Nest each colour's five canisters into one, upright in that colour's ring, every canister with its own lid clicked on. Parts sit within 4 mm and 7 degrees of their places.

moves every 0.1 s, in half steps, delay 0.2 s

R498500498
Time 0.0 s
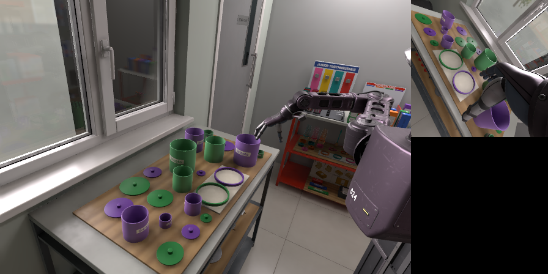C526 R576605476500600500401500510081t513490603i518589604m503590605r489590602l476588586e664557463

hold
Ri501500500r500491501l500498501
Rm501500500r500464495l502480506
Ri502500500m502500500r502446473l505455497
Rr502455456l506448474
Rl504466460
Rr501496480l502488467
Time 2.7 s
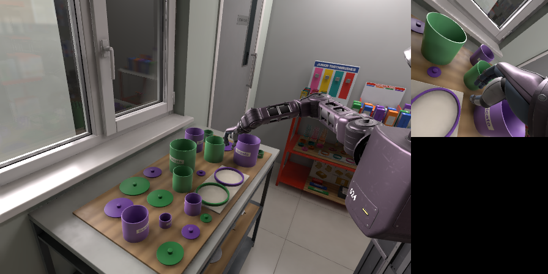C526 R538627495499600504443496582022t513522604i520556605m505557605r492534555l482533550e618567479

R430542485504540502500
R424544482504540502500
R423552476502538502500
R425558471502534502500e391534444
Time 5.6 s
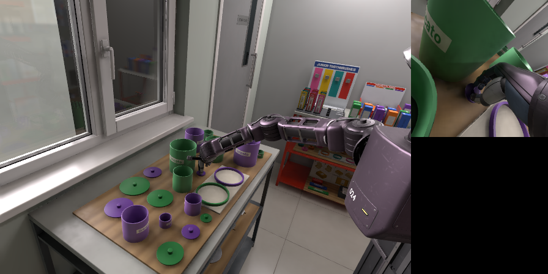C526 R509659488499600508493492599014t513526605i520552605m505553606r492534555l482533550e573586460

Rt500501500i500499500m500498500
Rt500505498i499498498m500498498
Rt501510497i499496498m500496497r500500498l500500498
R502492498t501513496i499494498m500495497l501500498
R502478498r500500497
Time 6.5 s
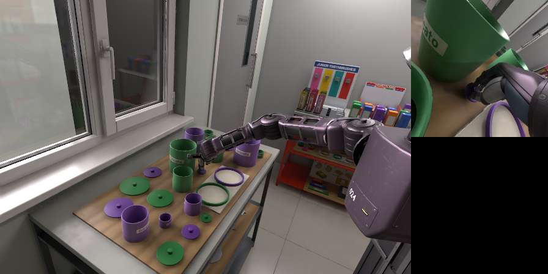C526 R509655488499600508493492599009t513529604i520550605m506550605r492534553l482533548e574584462

R487394456500490498500m499494497r500500498l500500498e498422508
R479408436500482498500
R470438417500474500500r500500498l500501498
R462468403500466500500e467442473
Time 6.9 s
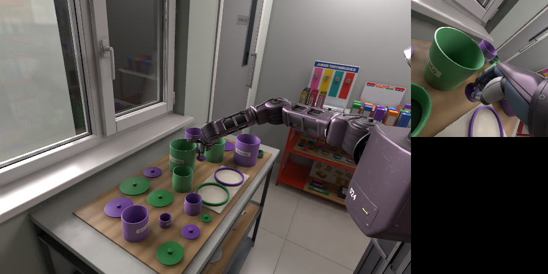C526 R507634483499600508489492599008t513528604i520549605m506550605r492534551l482533546e574569465

R460494397500462500500e459454467
R462504399500460500500t501512496r500501499l500501499e463474469
R464512401500458500500
R466512407500458500500
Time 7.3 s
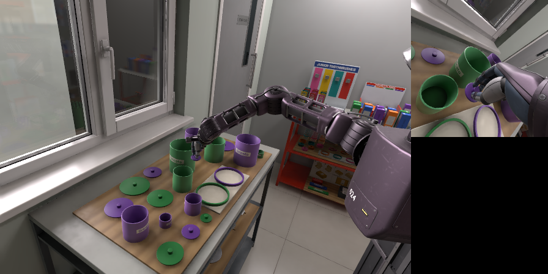C526 R500626465497600508468492594008t513528604i520549605m505549605r492534549l482534544e569558461

R466510407500460500500
R466510407498460500500m500495498r500501499
R464514403500458500500
R464516401500458500500
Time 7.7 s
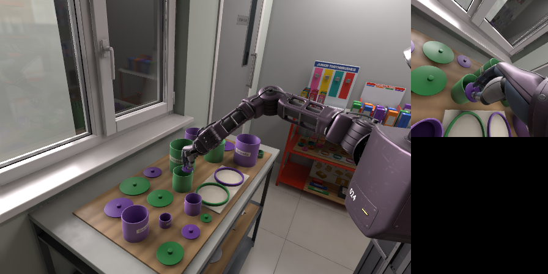C526 R493629447496600507443492582008t513529604i520549605m505549605r492534548l482535543e563559455

R462522399500460500500
R462530395498460500500
R462540399498464502500e461524445
R466552409500472502500
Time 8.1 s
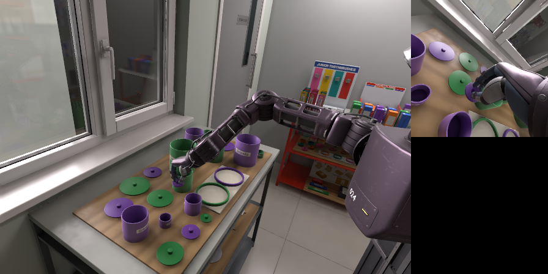C526 R486632427494600506422492562008t513529604i520549605m505549605r492535547l482535543e556562448

R477552432500482500500
R489544460500490500500
R496530484
hold
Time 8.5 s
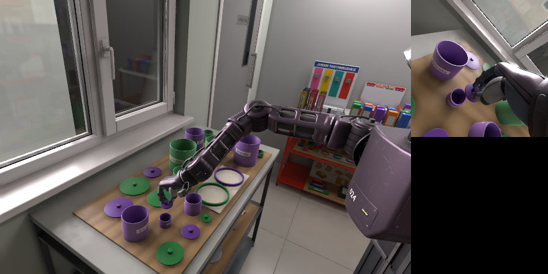C526 R479642409494600504411493546008t513529604i520549605m505549605r492535547l482535543e549568436

hold
hold
R504506498
R508514498
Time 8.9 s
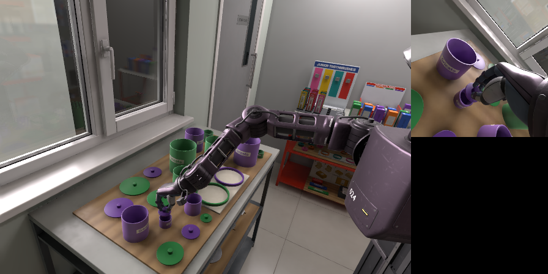C526 R478646408493600504410492544008t513529604i520549605m505549605r492535547l482535543e548571434

R506520498
R504518498
R502516498
R502516498
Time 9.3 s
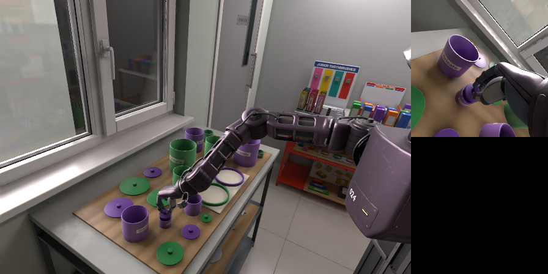C526 R479649408493600504411492544008t513529604i520549605m505549605r492535547l482535543e548573434

R500522498502500504500
R500530498502500508500
R502536498504500510500
R500546500506500510500e500530486
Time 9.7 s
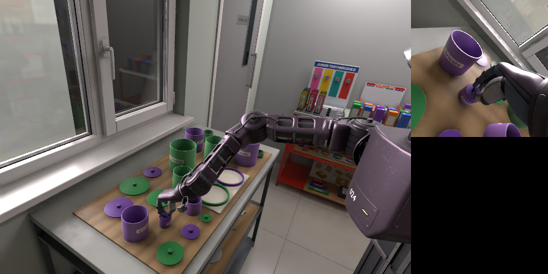C526 R479652407491600504411490544008t513528604i520549605m505549605r492535547l482535543e548576433

R498548500
hold
hold
hold
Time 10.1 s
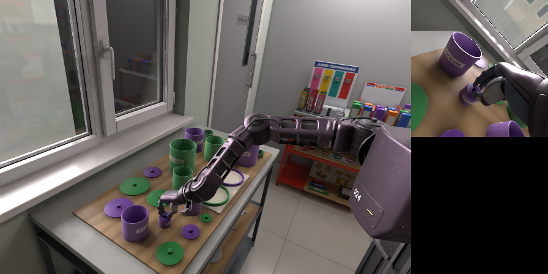C526 R479652407485599506412484544007t512533602i521551606m505553606r492535547l482535543e548577432

hold
hold
R504530504
R504516504
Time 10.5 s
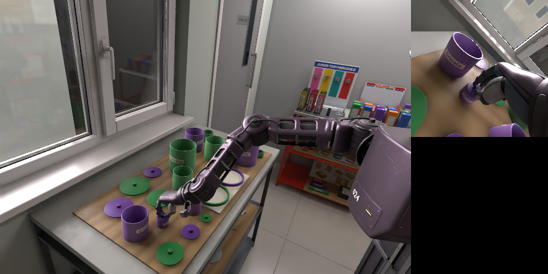C526 R478653407484598507412482544006t515535601i521553606m505553606r492535547l482535543e548578432

R504488504
R506454504e504462520
R510420508500498500500e507440528
R520400512500496500500i498494498m500494498r499501499
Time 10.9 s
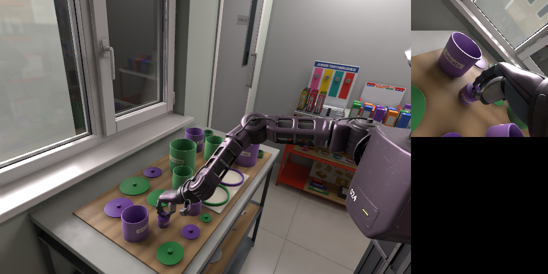C526 R478651408486599507411484544007t514531603i521551606m505552606r492535547l482535543e548577433

R539410525500492500500
R555430541500490500500
R567454555500486500500t501511496
R575476561500482500500
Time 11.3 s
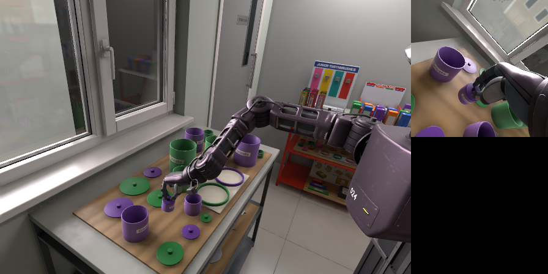C526 R483634411485599506410484540008t514531604i520550606m505551606r491536547l482535543e552565441

R575494559500482498500e576486574
R567508551500486498500e571504563
R547516533500492498500e551516543
R524518518502496500500e528526523
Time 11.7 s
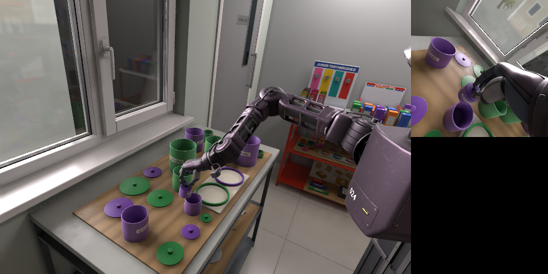C526 R497630424485599504406484530008t514531604i520551606m505551606r491536547l482535543e565560458

R508514504e510516510
Re504508502
hold
R502500498
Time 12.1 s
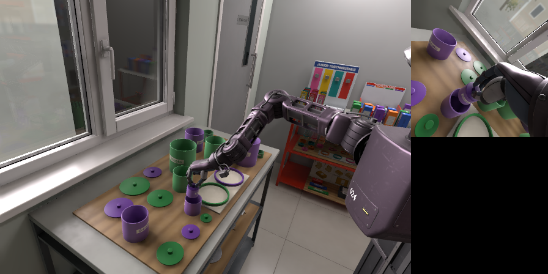C526 R502633427485599505405484527008t514531604i520551606m505551606r491536547l482535543e572564464

Rt501512496i499495499
hold
hold
hold
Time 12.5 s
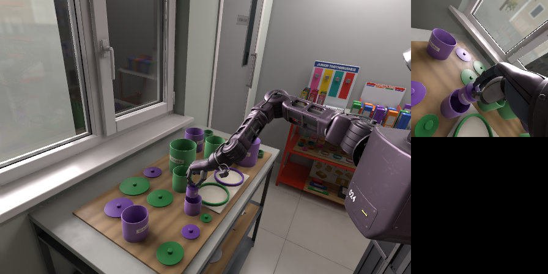C526 R502633427485599505405484527008t514531604i521551606m505551606r491536547l482535543e572563464

R504506496500500498500
R506512496500500494500
R506512496
R504512496500500496500
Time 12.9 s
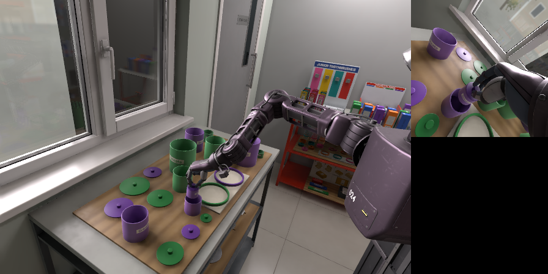C526 R502634427486599505405485527007t514531604i521551606m505552606r491536547l482535543e572563464

R504522496
R504538498
R502552498
R500558498
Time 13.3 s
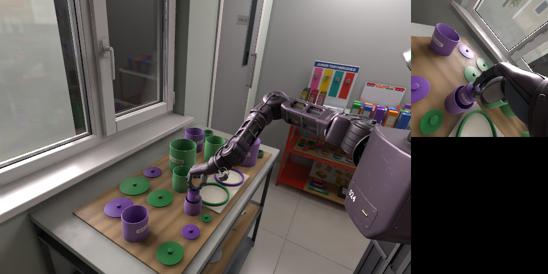C526 R503638427488599504405487527007t514531604i521551606m505552606r491536547l482535543e571565463

R500550498e490524490
R502538498
R502524498
R502514498t501509496i499496498m500495498
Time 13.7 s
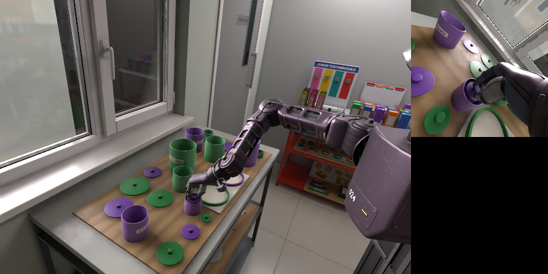C526 R503648427488599504405488527007t514532604i521551606m505552606r491536547l482535543e569571461

R502504498t500503499i500499499m500498499
R502500498t500499500i500501500m500501500
Rt500497500i500503500m500503500
Rt500497500m500503500
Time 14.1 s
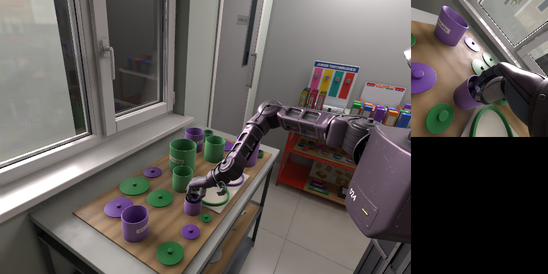C526 R503651427488599504405487527008t514531604i521552606m505552606r491536547l482535543e568573460

Rt500497500
Ri500501500
Rt500496501m500503500
hold
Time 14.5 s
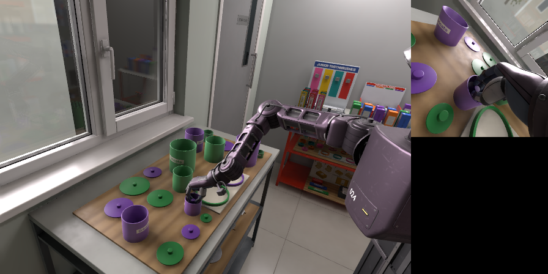C526 R503651427488599504405487527011t514530603i521555606m505553606r491536547l482535543e568573460

Rt500495501m500504501
Rm500505501
Rt500495501
R500496498t500494501m500505501
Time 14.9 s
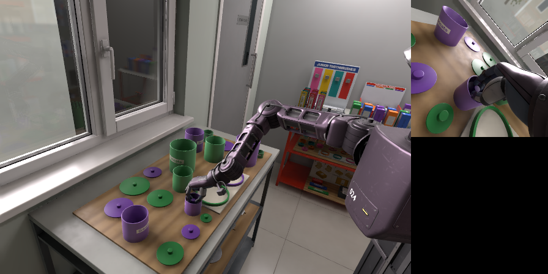C526 R503651427488599504405488527012t514530603i521555606m505553605r491536547l482535543e568573460

R500484498m500506501
R500464498t499489501i499504500m500509501r500500501l500500502
R502444494t499493501i499503500m500504500r500498505l500498504
R500442482500498500500t499497500i499502499m500499499r500499504l500499503
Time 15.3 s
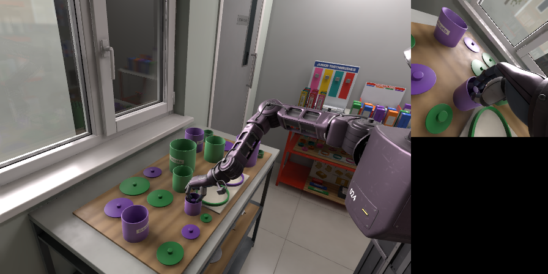C526 R503649427488599504405488527019t514525604i521555606m505558606r491536547l482535543e569572461

R499458460500494498500t499501500i500499499m500496499r501498504l501498504e488472492
R497486434500488496500r500499504l501499503e469490475
R494510412498482496500i500499500r500499504e457500463
R494528404498480496500r500500503
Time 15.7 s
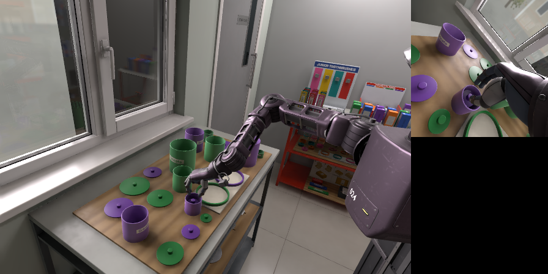C526 R503640422489599504404488525024t513521604i520557605m505558605r492534552l482533547e569567461

R494536408498482496500l500500501
R497532428498486496500
R501528454
R502518476
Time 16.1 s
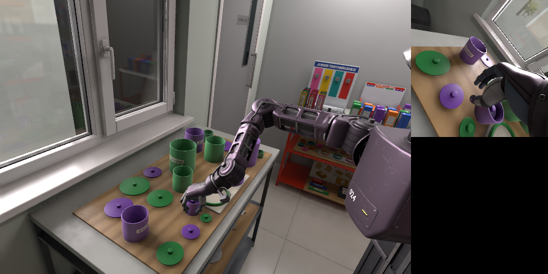C526 R501645404492600502401491513023t513522604i520556605m505557605r492534555l482533549e560569452

R502508490
hold
hold
R502514498
